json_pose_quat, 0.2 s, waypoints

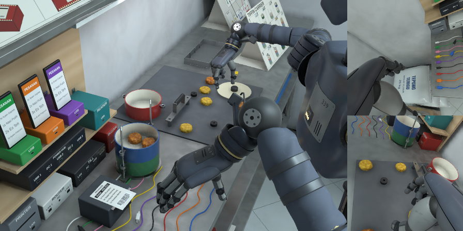R 229 -590 131, -12 24 -96, 89 45 0, 41, tips 15 9 124, 15 85 125, 6 43 74, -10 40 66, -22 39 60. L 475 270 375, 0 0 -100, -100 0 0, 96, tips 15 12 123, 21 -106 124, 4 -106 125, -13 -107 122, -28 -104 102. Base. Camera 575 861 973, -8 -82 -56, -100 8 2
{"right": {"position": [0.229, -0.590, 0.131], "rotation": [0.116, -0.520, -0.843, -0.073], "gripper": 0.041, "thumb": [0.015, 0.009, 0.124], "index": [0.015, 0.085, 0.125], "middle": [0.006, 0.043, 0.074], "ring": [-0.010, 0.040, 0.066], "little": [-0.022, 0.039, 0.060]}, "left": {"position": [0.475, 0.270, 0.375], "rotation": [0.001, 0.707, -0.707, -0.001], "gripper": 0.096, "thumb": [0.015, 0.012, 0.123], "index": [0.021, -0.106, 0.124], "middle": [0.004, -0.106, 0.125], "ring": [-0.013, -0.107, 0.122], "little": [-0.028, -0.104, 0.102]}, "base": [0.000, 0.000, 0.000]}

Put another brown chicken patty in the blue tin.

{"right": {"position": [0.187, -0.590, 0.114], "rotation": [0.136, -0.514, -0.843, -0.083], "gripper": 0.040, "middle": [0.006, 0.043, 0.075], "little": [-0.021, 0.039, 0.060]}}
